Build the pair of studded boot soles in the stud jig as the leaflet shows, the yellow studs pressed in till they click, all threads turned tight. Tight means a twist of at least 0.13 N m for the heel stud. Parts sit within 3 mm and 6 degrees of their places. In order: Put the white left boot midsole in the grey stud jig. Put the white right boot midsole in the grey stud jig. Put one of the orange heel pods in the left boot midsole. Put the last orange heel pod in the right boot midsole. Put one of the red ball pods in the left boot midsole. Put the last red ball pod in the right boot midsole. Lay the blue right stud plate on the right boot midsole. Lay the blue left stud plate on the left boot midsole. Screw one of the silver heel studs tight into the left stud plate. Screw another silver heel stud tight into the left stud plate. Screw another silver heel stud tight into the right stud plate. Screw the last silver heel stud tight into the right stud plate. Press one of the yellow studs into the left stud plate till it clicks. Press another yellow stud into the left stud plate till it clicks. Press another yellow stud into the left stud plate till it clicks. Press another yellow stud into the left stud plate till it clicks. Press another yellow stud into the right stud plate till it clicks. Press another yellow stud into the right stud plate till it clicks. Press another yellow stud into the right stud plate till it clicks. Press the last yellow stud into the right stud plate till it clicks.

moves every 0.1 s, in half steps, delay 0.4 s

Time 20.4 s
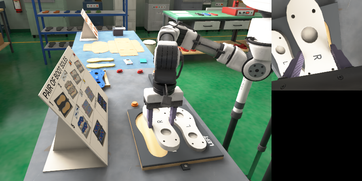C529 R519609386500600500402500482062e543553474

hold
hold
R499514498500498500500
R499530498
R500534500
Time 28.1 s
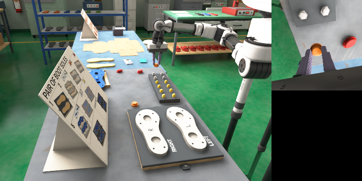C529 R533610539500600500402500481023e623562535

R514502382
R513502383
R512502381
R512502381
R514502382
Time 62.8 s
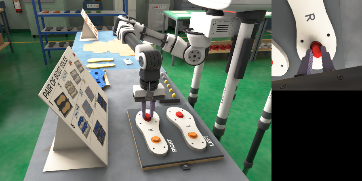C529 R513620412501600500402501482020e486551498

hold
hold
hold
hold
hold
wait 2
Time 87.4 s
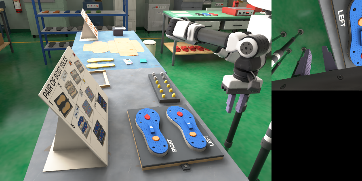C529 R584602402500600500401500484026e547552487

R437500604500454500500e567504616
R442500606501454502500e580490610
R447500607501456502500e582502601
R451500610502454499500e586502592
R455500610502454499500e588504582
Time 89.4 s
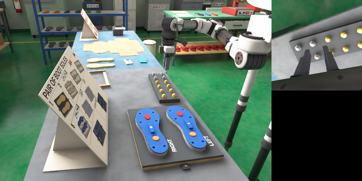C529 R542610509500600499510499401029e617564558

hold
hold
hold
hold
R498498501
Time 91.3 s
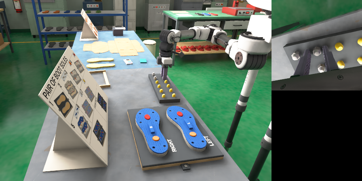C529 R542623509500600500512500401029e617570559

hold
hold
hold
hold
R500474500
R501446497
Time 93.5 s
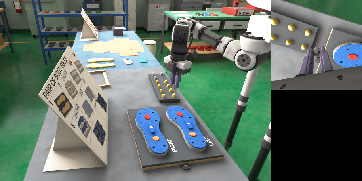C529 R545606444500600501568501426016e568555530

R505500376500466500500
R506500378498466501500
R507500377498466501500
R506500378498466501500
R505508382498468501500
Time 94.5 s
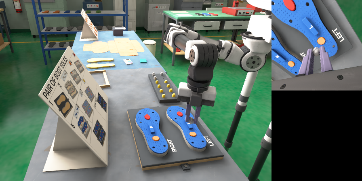C529 R549608383500600500597500477016e544555472

hold
hold
hold
R500514500
R500526500
R500530500
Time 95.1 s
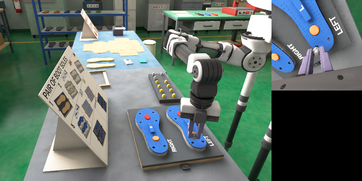C529 R549614377500600500598500482016e544558467

R500522500
R500512500
R500506500
hold
hold
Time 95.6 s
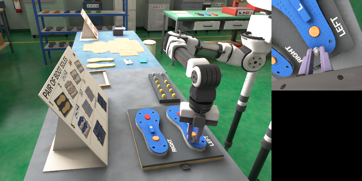C529 R549619377500600500598500482016e543561467

R500506500500548500500
R500506500500596500500
R500506500500622500500
R500504500498624501500
R500504500498626501500
R500504500500626500500e508468498
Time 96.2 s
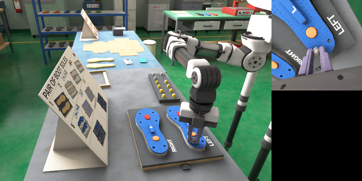C529 R549619377500600500588500453016e543559467

R500504500500624500500
R500504500500624500500
R500504500500624500500
R500504500500626500500
R500504500501626502500e500500500
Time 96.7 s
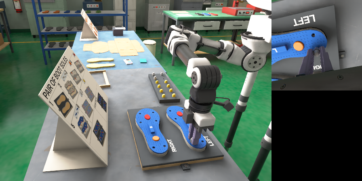C529 R549619377500600500488500401016e545552467

R500504500500624500500
R500502500498624501500
R500502500501624502500e500500500
R500502500500624500500
R498502501500624500500e500498500
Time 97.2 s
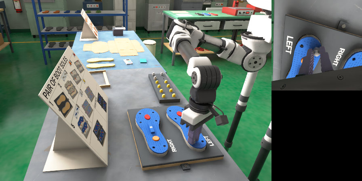C529 R549619377501600500411501454016e546549466

R498502501501624502500e498506501
R500502500500624500500
R500502500498624501500e502494499
R500502500501624502500e498504501
R500502500500624500500
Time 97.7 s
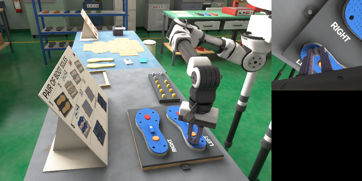C529 R549619377500600500418500558016e546549466

R500502500500624500500e502496499
R500502500501622502500e499504498
R500500500500622500500
R500500500500624500500
R500500500500616500510
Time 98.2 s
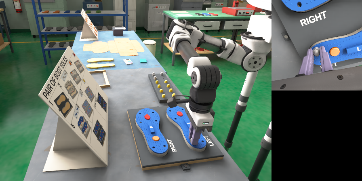C529 R549619377500600500513500599016e546548466

R499500498500576500509
hold
R498500501500506500500
R498500501501492502500
R500500500500452500500e493518503
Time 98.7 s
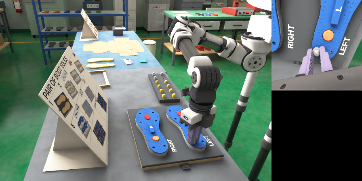C529 R549619377500600500589500546016e548544466

R502500499500406500500
R500502500500382500500
R500500500500376500500
R500500500500376500500
R500500500500376500500
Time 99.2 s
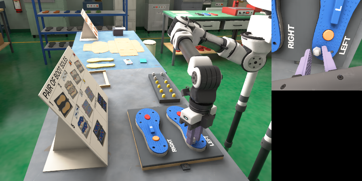C529 R549619377500600500572500570025e547547466

R500500500500376500500
R500500500500376500500
R500500500500376500500
R500500500500376500500
R500500500500376500500
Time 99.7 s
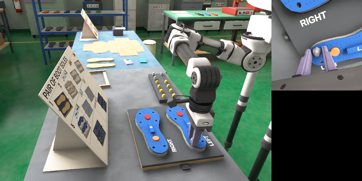C529 R549619377500600500472500596025e545554467

R500500500500376500500
R500500500500376500500
R500500500500376500500
R501500502500376500500
R500500500500376500500
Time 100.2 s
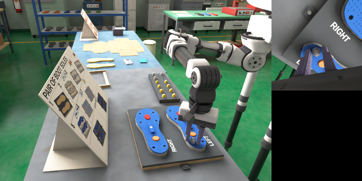C529 R549619377500600500402500519025e543560467

R500500500500376500500
R500502500502376499500
R500500500500376500500
R500500500500376500500
R500500500500376500500e497520499
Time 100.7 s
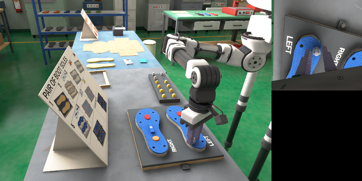C529 R549619377500600500438500422025e543564467

R500500500500376500500
R500500500500376500500
R500500500501384502475
R500500500500424500500
R500500500500468500500
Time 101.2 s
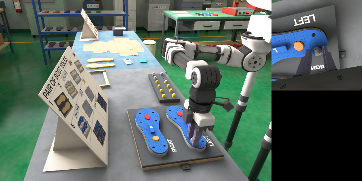C529 R549619377500600500541500409025e542568467

hold
hold
hold
hold
hold
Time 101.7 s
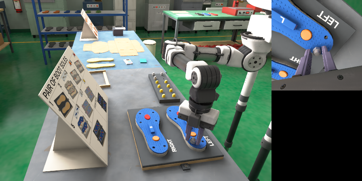C529 R549619377500600500583500444017e542569466

R500500500500550500500
R500500500500598500500
R500500500500622500500
R500500500500622500500
R500500500500624500500e501494502
R500500500500624500500
R500500500500624500500
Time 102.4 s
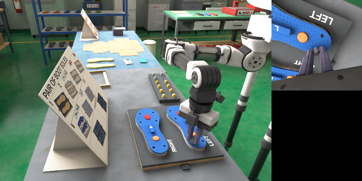C529 R549619377500600500552500415016e542567467

R500500500498624501500
R500500500498624501500
R500500500500624500500
R499500498500624500500
R499500498499624503500e502488504
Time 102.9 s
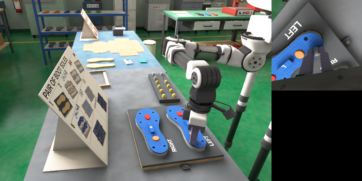C529 R549619377500600501449500414016e542564467

R500500500499624503500
R499500498498624501500
R499500498500624500500
R499500498501624502500
R498500501501624502500
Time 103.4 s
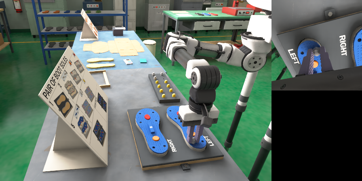C529 R549619377500600500400500506016e543561467

R498500501499624503500
R498500501501624502500
R497500499501624502500
R499500498501624502500
R499500498501624502500e507476497
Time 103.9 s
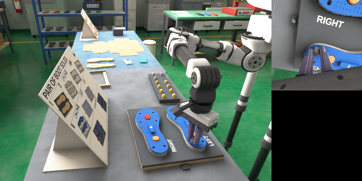C529 R549619377501600500459501591016e544555467

R498500501500624500500
R498500501500616500510
R498500501501576502509
R499500498501532502500
hold
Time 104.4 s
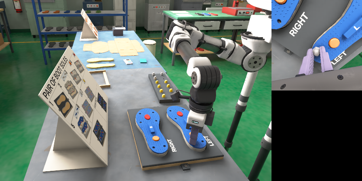C529 R549619377500600500562500579016e546548466

R500500500500492500500
R501500502500450500500
R501500502500406500500
R500500500500382500500
R500500500502378499500
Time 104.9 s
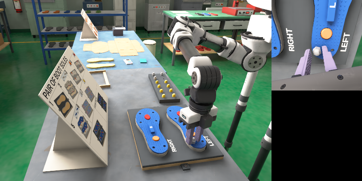C529 R549619377500600500589500545025e547545466

R500500500500376500500
R500502500500376500500
R500500500500376500500
R500500500502376499500
R500500500500376500500
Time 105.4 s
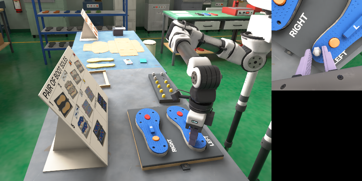C529 R549619377500600500526500597025e545552467

R500500500500376500500e494530501
R500500500500376500500
R500500500500376500500
R500500500500376500500
R501500502500376500500
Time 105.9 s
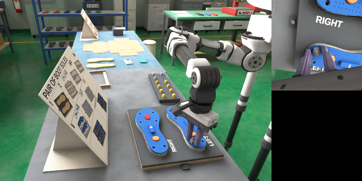C529 R549619377500600500419500559025e544558467

R500500500500376500500
R500502500500376500500
R500502500502376499500
R500500500502376499500
R500498500500376500500
